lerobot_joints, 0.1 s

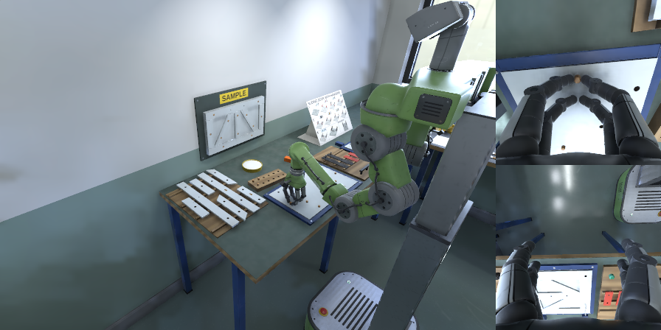R joints 80 -20 93 39 120 148 -50, 149 -602 129, 0 0 -100, 0 100 0, 126, tips 18 -74 147, 18 74 147, -18 74 147, -18 -74 147. L joints -12 -33 64 81 122 145 -53, 398 130 30, 0 0 -100, 99 -12 0, 9, tips 18 11 147, 18 -14 147, -18 -9 146, -18 9 146. Torso joints 684. Base. Camera -185 959 809, 63 -59 -51, -68 -73 0
{"right_j1.pos": 80.3, "right_j2.pos": -20.2, "right_j3.pos": 93.3, "right_j4.pos": 39.3, "right_j5.pos": 120.2, "right_j6.pos": 147.5, "right_j7.pos": -50.1, "right_grip.pos": 100, "right_thumb_x.pos": 18.4, "right_thumb_y.pos": -73.8, "right_thumb_z.pos": 146.7, "right_index_x.pos": 18.4, "right_index_y.pos": 73.7, "right_index_z.pos": 146.7, "right_middle_x.pos": -18.4, "right_middle_y.pos": 73.7, "right_middle_z.pos": 146.7, "right_ring_x.pos": -18.4, "right_ring_y.pos": -73.7, "right_ring_z.pos": 146.7, "left_j1.pos": -12.0, "left_j2.pos": -32.7, "left_j3.pos": 63.7, "left_j4.pos": 80.5, "left_j5.pos": 121.8, "left_j6.pos": 145.2, "left_j7.pos": -52.7, "left_grip.pos": 7, "left_thumb_x.pos": 18.4, "left_thumb_y.pos": 10.8, "left_thumb_z.pos": 146.9, "left_index_x.pos": 18.4, "left_index_y.pos": -14.3, "left_index_z.pos": 146.8, "left_middle_x.pos": -18.4, "left_middle_y.pos": -9.1, "left_middle_z.pos": 145.8, "left_ring_x.pos": -18.4, "left_ring_y.pos": 9.2, "left_ring_z.pos": 145.8, "t1.pos": 683.9, "forward.pos": 0.0, "left.pos": 0.0, "turn_left.pos": 0.0}

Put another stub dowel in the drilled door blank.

{"right_j1.pos": 80.3, "right_j2.pos": -20.2, "right_j3.pos": 93.3, "right_j4.pos": 39.3, "right_j5.pos": 120.2, "right_j6.pos": 147.5, "right_j7.pos": -50.1, "right_grip.pos": 100, "right_thumb_x.pos": 18.4, "right_thumb_y.pos": -73.8, "right_thumb_z.pos": 146.7, "right_index_x.pos": 18.4, "right_index_y.pos": 73.6, "right_index_z.pos": 146.7, "right_middle_x.pos": -18.4, "right_middle_y.pos": 73.6, "right_middle_z.pos": 146.7, "right_ring_x.pos": -18.4, "right_ring_y.pos": -73.6, "right_ring_z.pos": 146.7, "left_j1.pos": -11.9, "left_j2.pos": -32.7, "left_j3.pos": 63.5, "left_j4.pos": 80.5, "left_j5.pos": 122.0, "left_j6.pos": 145.1, "left_j7.pos": -52.6, "left_grip.pos": 20, "left_thumb_x.pos": 18.4, "left_thumb_y.pos": 20.3, "left_thumb_z.pos": 147.0, "left_index_x.pos": 18.4, "left_index_y.pos": -22.3, "left_index_z.pos": 146.8, "left_middle_x.pos": -18.4, "left_middle_y.pos": -16.6, "left_middle_z.pos": 146.8, "left_ring_x.pos": -18.4, "left_ring_y.pos": 16.7, "left_ring_z.pos": 146.7, "t1.pos": 683.8, "forward.pos": 0.1, "left.pos": 0.0, "turn_left.pos": 0.0}
